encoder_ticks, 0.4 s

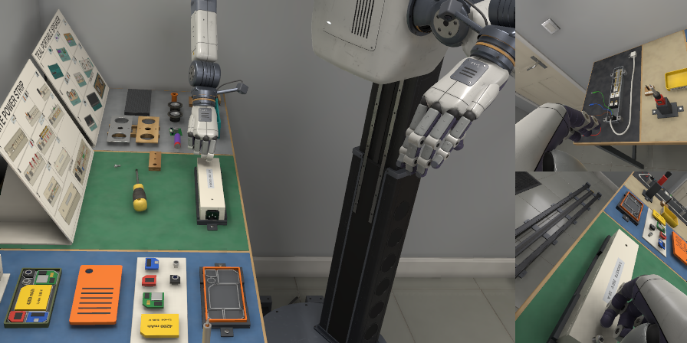R joints 36 80 -100 116 26 -6 15, 268 -290 51, 0 0 -100, 53 85 0, 8, tips 18 30 106, 18 64 107, 6 43 74, -9 40 66, -21 40 59. L joints -9 75 41 120 78 -89 19, 428 455 466, 0 0 -100, -100 0 0, 96, tips 15 12 123, 21 -106 124, 4 -106 125, -13 -107 122, -28 -104 102. Torso joints 879. Base. Camera 1131 881 846, -58 -65 -49, -78 62 10
2453,2957,908,3366,2345,1985,2224,8,18,30,106,18,64,107,6,43,74,-9,40,66,-21,40,59,1941,2900,2511,3408,2932,1032,2266,96,15,12,123,21,-106,124,4,-106,125,-13,-107,122,-28,-104,102,879,0,0,2048

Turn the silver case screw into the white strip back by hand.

2448,2947,911,3351,2343,1991,2226,8,18,30,106,18,64,107,6,43,74,-10,41,66,-21,40,59,1941,2900,2511,3408,2932,1032,2266,96,15,12,123,21,-106,124,4,-106,125,-13,-107,122,-28,-104,102,879,0,0,2048
